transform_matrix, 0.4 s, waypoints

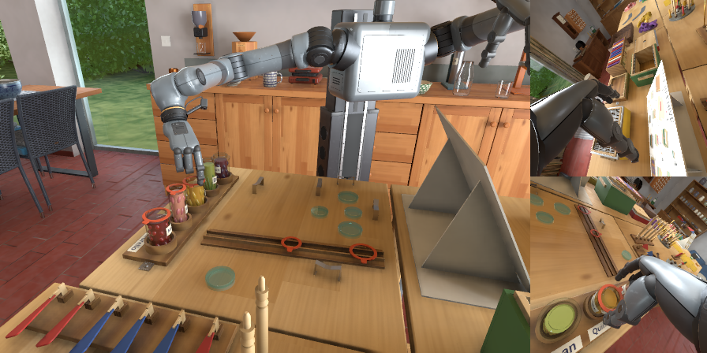R 334 -662 111, 0 0 -100, 98 18 0, 45, tips 17 4 124, 27 88 125, 6 43 75, -13 40 67. L 589 -44 384, 0 0 -100, -100 0 0, 96, tips 17 13 122, 29 -106 123, 6 -107 125, -18 -107 121. Base. Camera 1136 -673 458, -88 22 -41, 25 97 0
right matrix: -0.175 0.985 -0.002 0.334 0.985 0.175 0.003 -0.662 0.003 -0.001 -1.000 0.111; gripper: 0.045; thumb: 0.017 0.004 0.124; index: 0.027 0.088 0.125; middle: 0.006 0.043 0.075; ring: -0.013 0.040 0.067
left matrix: 0.000 -1.000 0.000 0.589 -1.000 0.000 0.000 -0.044 0.000 0.000 -1.000 0.384; gripper: 0.096; thumb: 0.017 0.013 0.122; index: 0.029 -0.106 0.123; middle: 0.006 -0.107 0.125; ring: -0.018 -0.107 0.121
base: 0.000 0.000 0.000

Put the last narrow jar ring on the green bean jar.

right matrix: -0.175 0.985 -0.002 0.337 0.985 0.175 0.003 -0.661 0.003 -0.001 -1.000 0.124; middle: 0.006 0.043 0.074
left matrix: 0.000 -1.000 0.001 0.589 -1.000 0.000 0.000 -0.044 0.000 -0.001 -1.000 0.384
